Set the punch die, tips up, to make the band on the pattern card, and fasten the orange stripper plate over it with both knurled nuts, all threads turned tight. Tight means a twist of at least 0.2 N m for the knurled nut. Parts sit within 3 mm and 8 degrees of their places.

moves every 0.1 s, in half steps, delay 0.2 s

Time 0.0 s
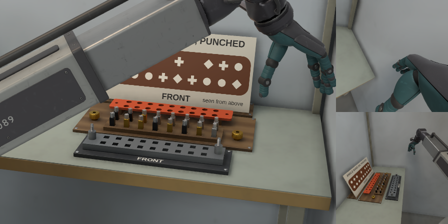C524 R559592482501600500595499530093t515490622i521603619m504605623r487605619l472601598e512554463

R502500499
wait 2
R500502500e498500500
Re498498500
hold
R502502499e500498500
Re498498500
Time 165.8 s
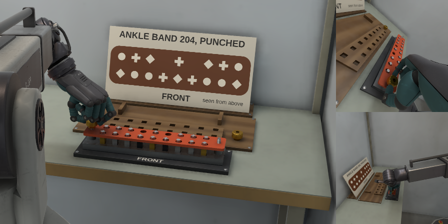C524 R460640537499600500598501480010t517526604i518568606m507533570r492529565l483531557e435587516

R504498501502390500500t501500499m499503510l500501508
R502500500502392500500m500503507r499502505l500501506
R502500500502392500500m500502505r500501503l500501503
R504498501502392500500m500501503r500501502l500501502
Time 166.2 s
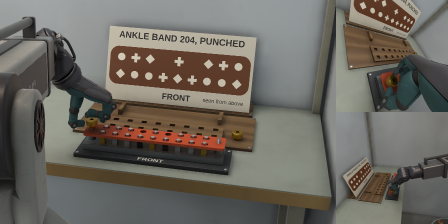C524 R461640537499600500582501557017t517522604i517573606m506534583r491531574l482531565e440587495

R506498501502394500500r500500502l500501502
R506498501502400500500i500499499
R506498501502400500500l500500502
R503498503501398502500l500500502
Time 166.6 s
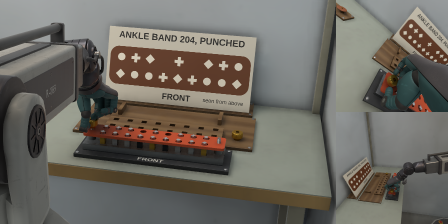C524 R461640537500600499517501598017t517522604i517573606m506536586r491531578l482532568e455586485

R501500504501396502500
R501500504501392502500
R501498504501390502500
R501498502500392502500
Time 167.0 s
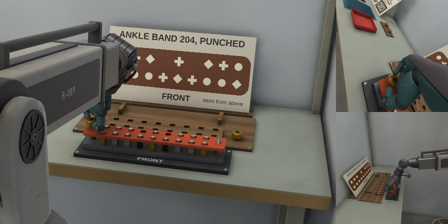C524 R461641537501600500444501583017t517522604i517573605m506536586r491531579l482532570e471587490

R501500502498390501500
R501500502498392501500
R502500500498392501500
R500498500498392501500
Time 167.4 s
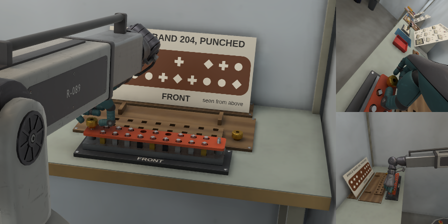C524 R460640538501600501401501517017t517522604i517573605m506536586r491531579l482532570e481587509

R500498500498402501500
R502498500498420501500
R500498500498446500500
hold
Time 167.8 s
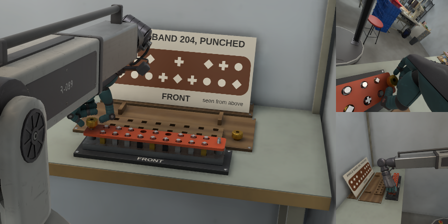C524 R460640538500600501416501446017t517522604i517573605m506536586r491531579l482532570e477588529

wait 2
Rt500502500i500498501
Rt500505500i500495500
Ri501495500
Rt500504500i501495500
